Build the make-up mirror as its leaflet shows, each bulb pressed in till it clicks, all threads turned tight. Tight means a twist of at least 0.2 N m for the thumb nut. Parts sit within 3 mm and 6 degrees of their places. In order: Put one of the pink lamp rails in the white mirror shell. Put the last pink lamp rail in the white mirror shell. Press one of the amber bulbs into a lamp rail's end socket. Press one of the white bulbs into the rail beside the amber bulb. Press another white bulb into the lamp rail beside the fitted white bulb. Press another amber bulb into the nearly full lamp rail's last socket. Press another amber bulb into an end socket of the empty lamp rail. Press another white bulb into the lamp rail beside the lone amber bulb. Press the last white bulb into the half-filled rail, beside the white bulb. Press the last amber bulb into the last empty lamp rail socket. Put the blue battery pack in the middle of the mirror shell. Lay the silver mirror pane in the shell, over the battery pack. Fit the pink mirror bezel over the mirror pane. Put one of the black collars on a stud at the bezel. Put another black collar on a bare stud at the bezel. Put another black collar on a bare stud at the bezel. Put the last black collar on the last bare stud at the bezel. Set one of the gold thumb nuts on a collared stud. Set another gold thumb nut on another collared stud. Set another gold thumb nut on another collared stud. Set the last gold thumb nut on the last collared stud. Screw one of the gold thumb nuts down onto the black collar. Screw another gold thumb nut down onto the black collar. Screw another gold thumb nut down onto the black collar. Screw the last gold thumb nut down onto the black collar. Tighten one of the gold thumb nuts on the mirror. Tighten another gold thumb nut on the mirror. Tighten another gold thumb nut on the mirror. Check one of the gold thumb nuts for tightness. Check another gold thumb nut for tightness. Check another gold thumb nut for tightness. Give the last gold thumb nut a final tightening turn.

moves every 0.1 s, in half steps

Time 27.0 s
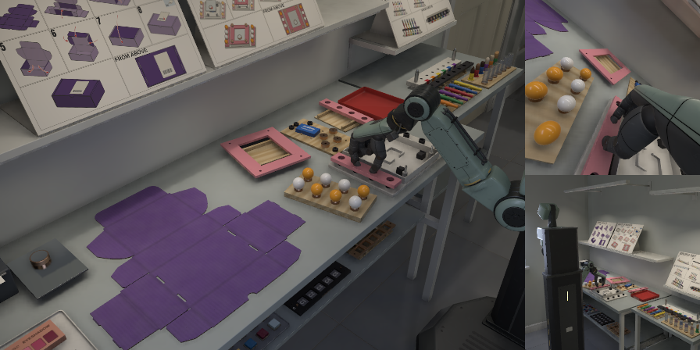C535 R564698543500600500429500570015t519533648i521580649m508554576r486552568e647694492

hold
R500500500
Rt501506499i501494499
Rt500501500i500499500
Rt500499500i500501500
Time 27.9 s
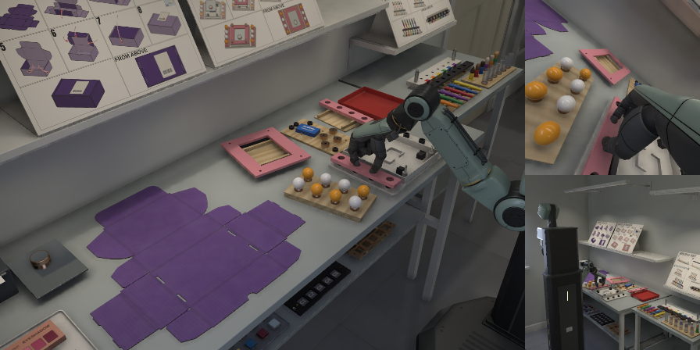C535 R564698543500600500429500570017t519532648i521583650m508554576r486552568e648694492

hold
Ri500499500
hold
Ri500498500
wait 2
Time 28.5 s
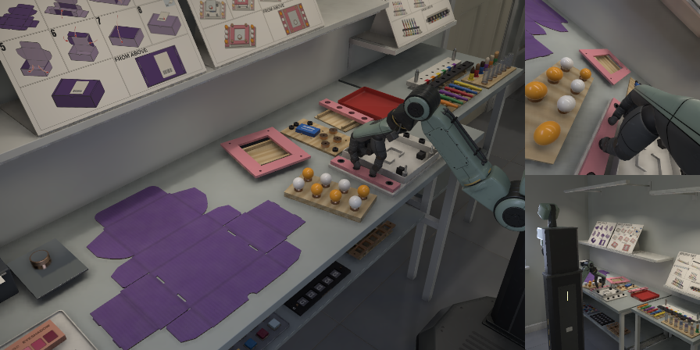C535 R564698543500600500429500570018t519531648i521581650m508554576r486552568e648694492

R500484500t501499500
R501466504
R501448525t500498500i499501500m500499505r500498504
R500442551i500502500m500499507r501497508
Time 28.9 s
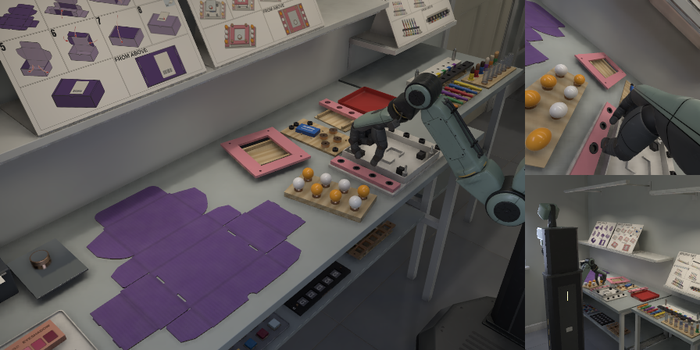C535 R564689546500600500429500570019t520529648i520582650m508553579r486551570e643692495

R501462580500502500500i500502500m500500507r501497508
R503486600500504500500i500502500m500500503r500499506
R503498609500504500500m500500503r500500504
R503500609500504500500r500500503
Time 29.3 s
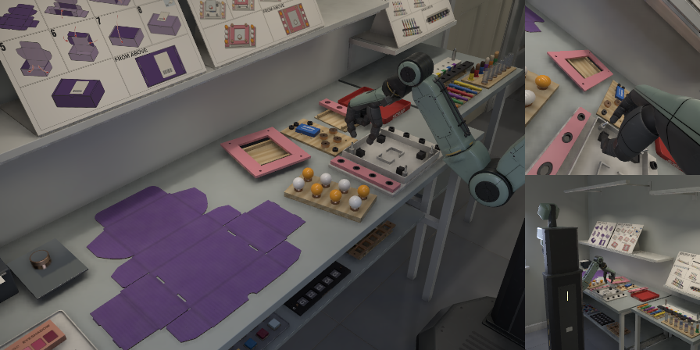C535 R565686568500600499430501572021t519529648i520584650m508553584r487549578e637687507

R503500609502504500500m500500503
R502500606502504500500m500500503
R502500606502504500500
R503500609502504500500m500500503
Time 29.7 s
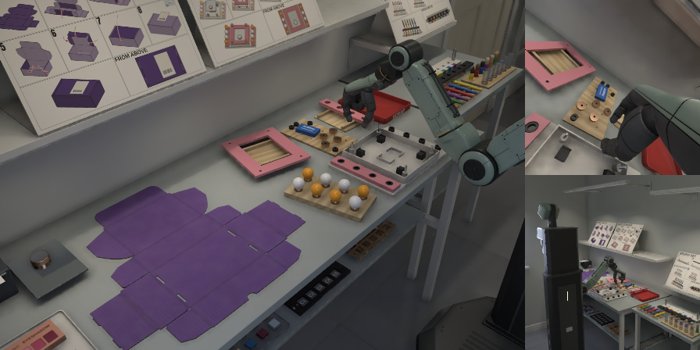C535 R565686592501600499432501574021t519529648i520584650m508553588r487549579e634681520

R503500609502504500500
R502500606504504503500
R502500606504504503500
R502500606502504500500
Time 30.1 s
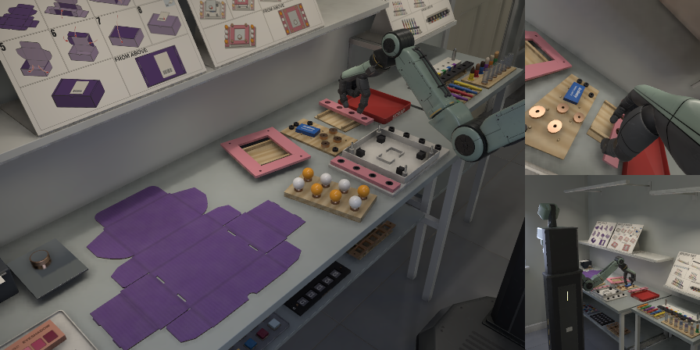C535 R565686616501600499434501575021t519529648i520584650m508552589r487549579e632672533

R503502602502506500500
R502506594
R501512569
R500516543
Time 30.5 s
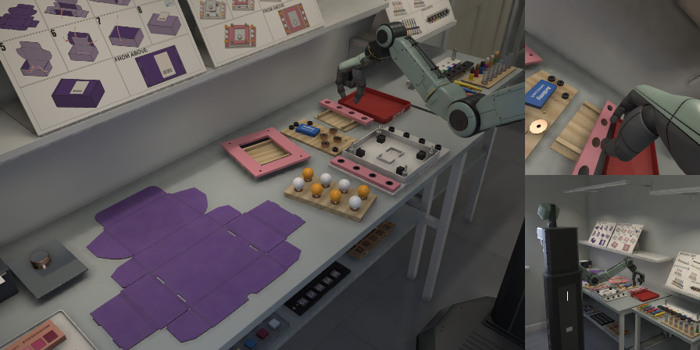C535 R565688633501600499436502577021t519529648i520584650m508553589r487549579e630661545

R499512518
hold
hold
hold
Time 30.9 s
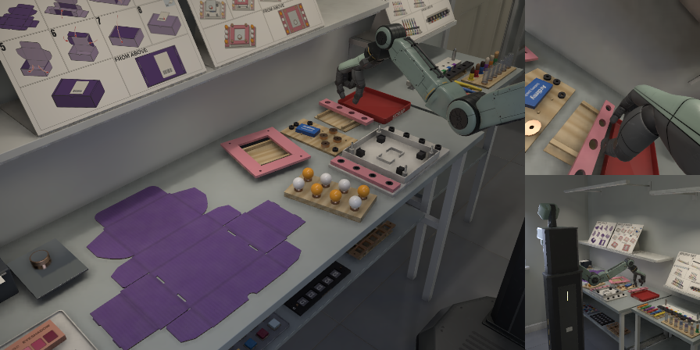C535 R565689635500600500436500577021t519529648i520584650m508553589r487549579e630660546

hold
hold
R500500500
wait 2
R494512497500498500500
R489526496500496500500
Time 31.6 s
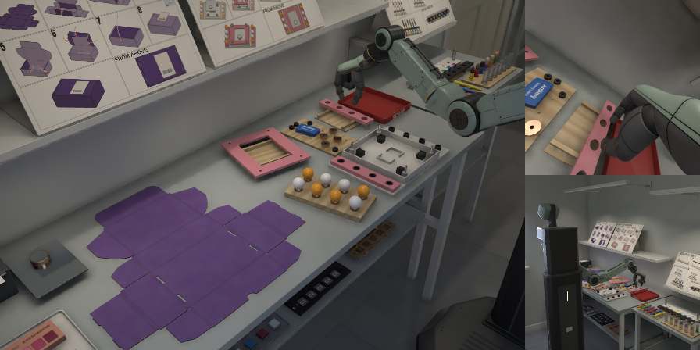C535 R564691635500600500435500576021t519529648i520584650m508553589r487549579e630660545

R489536494500496500500
R491540496
R494534497500498500500
R498524498
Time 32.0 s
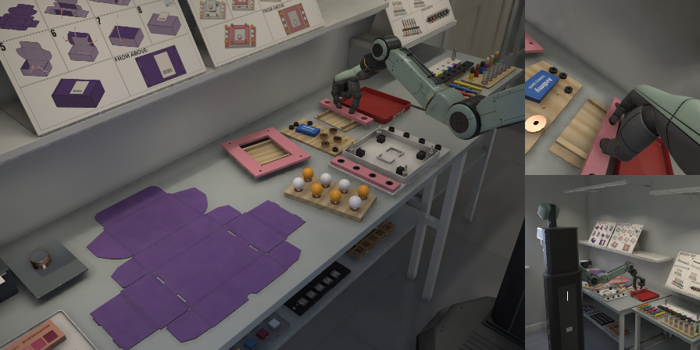C535 R563699634501600500434501575021t519529648i520584650m508553589r487549579e630662544

R500512498
hold
Rt500503500i500497500m500500499r500500499
Rt501506499i501493499m500499496r500500496
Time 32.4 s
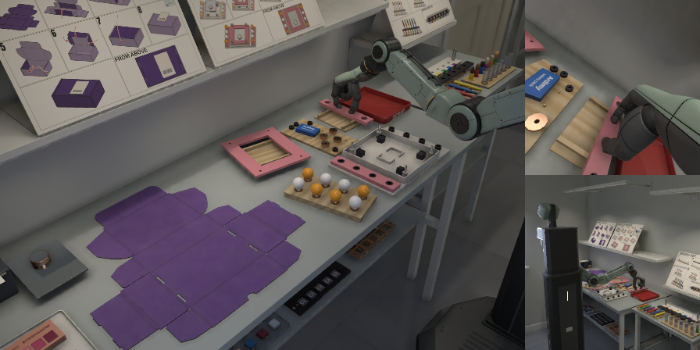C535 R563700634500600500434500575017t519531648i520582650m508552589r487549579e631662544

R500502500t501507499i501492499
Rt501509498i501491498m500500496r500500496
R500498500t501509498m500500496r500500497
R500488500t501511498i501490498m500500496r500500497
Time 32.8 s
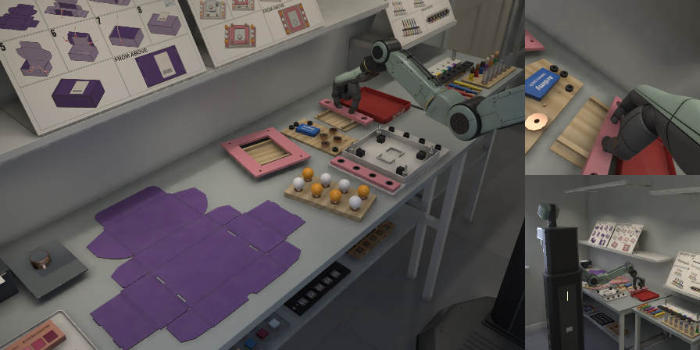C535 R563700634501600500434501575015t520532648i521580649m508552583r487549574e631662544

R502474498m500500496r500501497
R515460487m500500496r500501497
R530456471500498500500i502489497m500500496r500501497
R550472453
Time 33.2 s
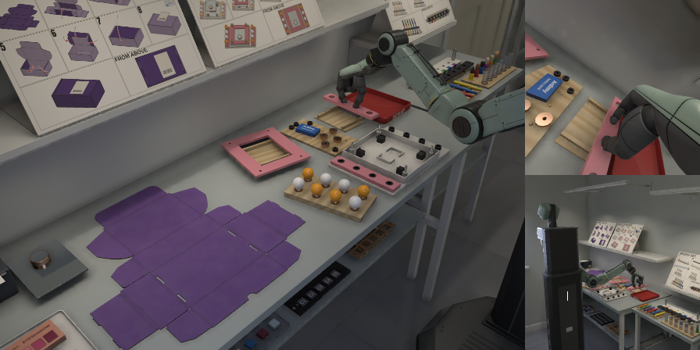C535 R567691630500600501433499574007t520538647i521575648m509552578r487550570e632664542

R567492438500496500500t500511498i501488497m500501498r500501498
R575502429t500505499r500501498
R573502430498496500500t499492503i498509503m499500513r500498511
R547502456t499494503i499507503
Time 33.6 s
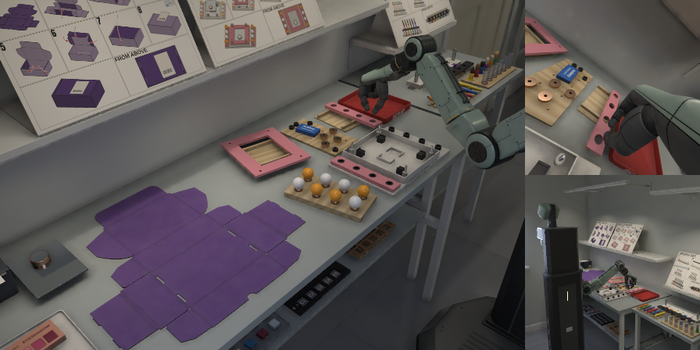C535 R582691616499600502431498573004t520539648i521575649m508551584r487548575e642677532

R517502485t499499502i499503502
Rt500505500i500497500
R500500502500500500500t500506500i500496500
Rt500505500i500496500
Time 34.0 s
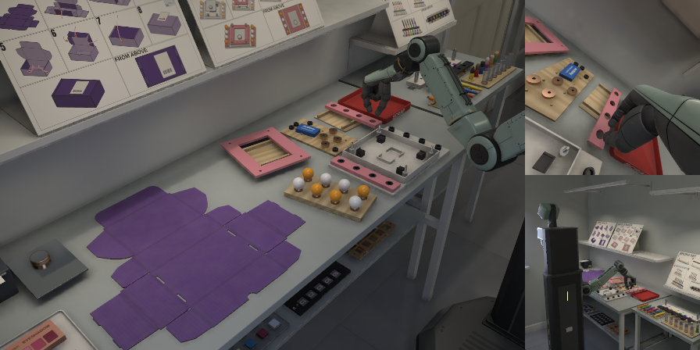C535 R583691615499600501431498573001t519543649i521573650m508552590r487548580e643678531

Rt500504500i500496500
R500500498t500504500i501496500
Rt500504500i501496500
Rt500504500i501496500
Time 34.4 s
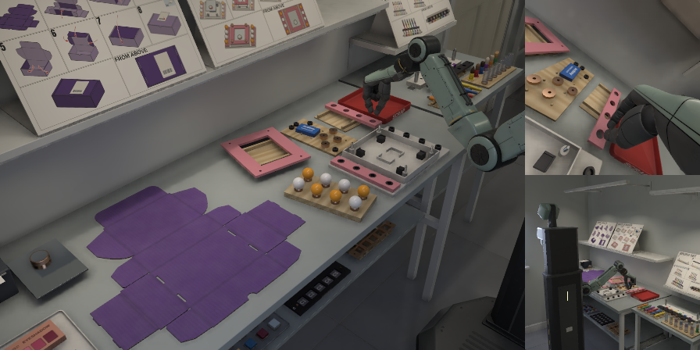C535 R583691615499600501431498573000t520548649i522568650m508552590r487548580e643678531

R498500502t500495500i499502500
R490498508t500490500i499506500
R480496519t500487500i499510500
R468496530t500488500i499511500
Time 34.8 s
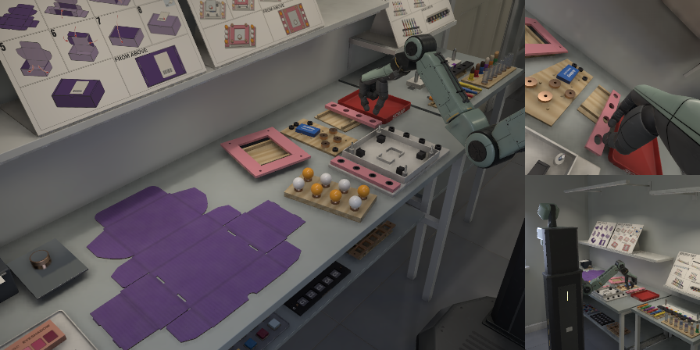C535 R580691618499600501431499573007t520537649i521575650m508552590r487548580e642677532

R458494539500498500500t500489500i499511500
R453492542i499507500
R456492540
R465494532i499501500
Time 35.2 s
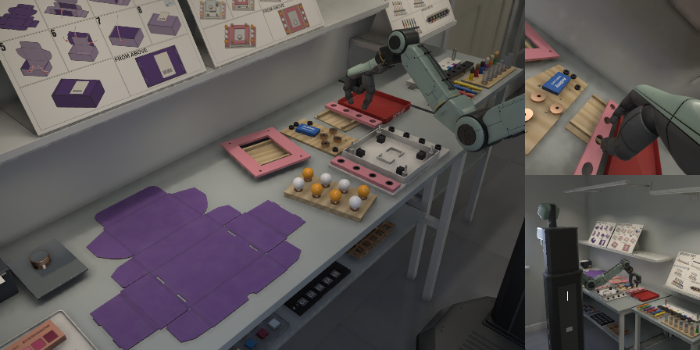C535 R570689626500600500431500572020t519529649i520583650m508552590r487548580e635668540

R478494520502500502500
R490496508
R498498502
hold
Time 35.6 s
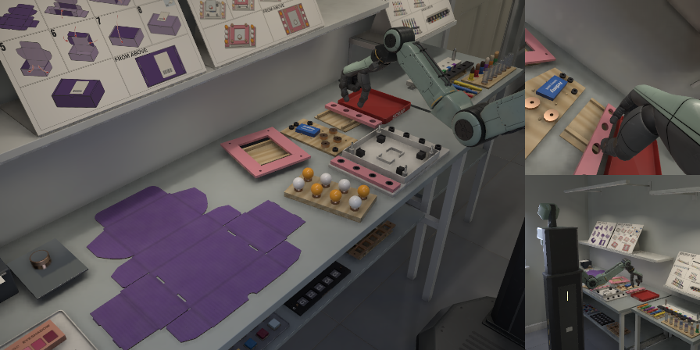C535 R568689628499600501431499572020t519529649i520583650m508552590r487548580e634666542

R500502500500500500500
hold
hold
hold
R502512500
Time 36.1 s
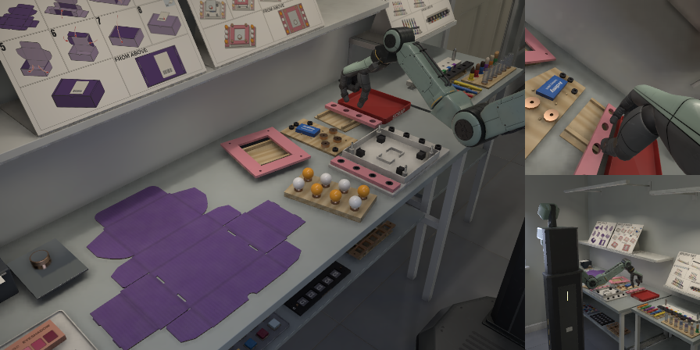C535 R568689628499600501430499572020t519529649i520583650m508552590r487548580e634666542

R500526502
R500538502498500500500
R500538502
R500534500
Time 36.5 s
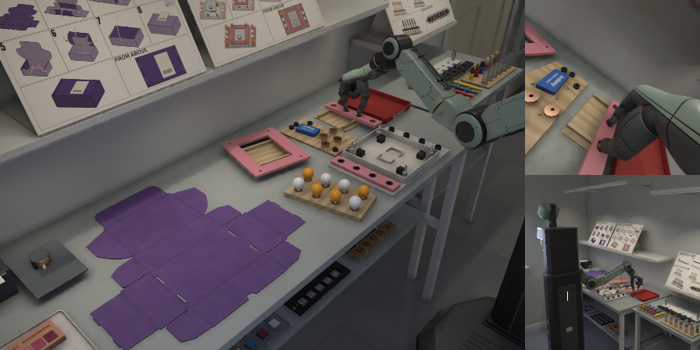C535 R568696629499600500430500572020t519529649i520583650m508552590r487548580e634667541

R500524500
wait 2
R500502500
Ri500502500
Rt500501500i500499500
Rt500505500i500496500
